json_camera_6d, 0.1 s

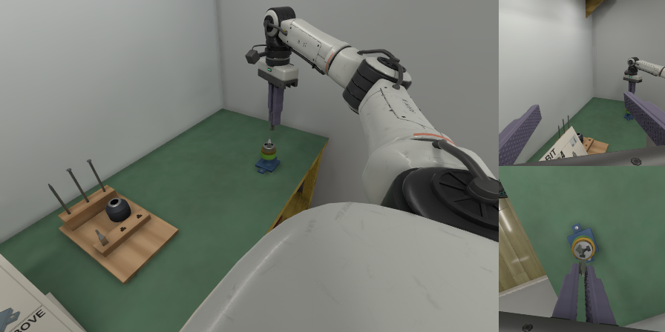R 77 -144 733, 2 78 62, -47 -54 69, 10. L -358 76 -29, 9 -56 82, 99 -3 -13, 128. Base. Head -58 38. Camera 514, 0 -79 -62
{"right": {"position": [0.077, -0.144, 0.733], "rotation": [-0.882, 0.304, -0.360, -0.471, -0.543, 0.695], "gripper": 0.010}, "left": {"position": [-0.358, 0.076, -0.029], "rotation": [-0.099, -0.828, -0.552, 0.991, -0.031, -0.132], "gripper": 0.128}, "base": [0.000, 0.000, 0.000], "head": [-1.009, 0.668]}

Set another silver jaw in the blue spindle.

{"right": {"position": [0.077, -0.140, 0.736], "rotation": [-0.882, 0.304, -0.360, -0.471, -0.543, 0.695], "gripper": 0.000}, "left": {"position": [-0.358, 0.076, -0.029], "rotation": [-0.099, -0.828, -0.552, 0.991, -0.029, -0.134], "gripper": 0.128}, "base": [0.000, 0.000, 0.000], "head": [-1.009, 0.668]}
